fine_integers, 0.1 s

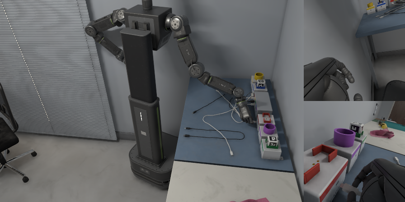R -12 -744 34, 14 -46 -87, -93 -36 4, 3, tips 15 27 91, 16 48 92, 6 38 53, -9 36 47, -18 35 42. L 132 221 75, -21 -27 -94, -79 62 0, 13, tips 14 -21 90, 15 -58 91, 6 -37 62, -8 -33 55, -18 -33 50. Base. Camera -1359 -989 1152, 66 48 -58, 54 -84 -9
-1212,-74428,3393,22898,-15602,5607,289,1454,2728,9082,1555,4784,9185,568,3770,5281,-860,3634,4713,-1838,3507,4231,13163,22130,7520,12334,-25363,2198,1326,1426,-2140,9046,1454,-5757,9132,558,-3696,6183,-827,-3342,5524,-1804,-3317,4986,0,0,0

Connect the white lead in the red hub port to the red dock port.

-1145,-74483,3431,22839,-15746,5678,0,1525,4065,8443,1824,3430,8290,518,3747,5336,-869,3649,4709,-1811,3509,4220,13164,22130,7519,12334,-25366,2206,1335,1431,-2172,9047,1456,-5712,9129,556,-3707,6137,-830,-3335,5520,-1749,-3322,4931,3,-7,0
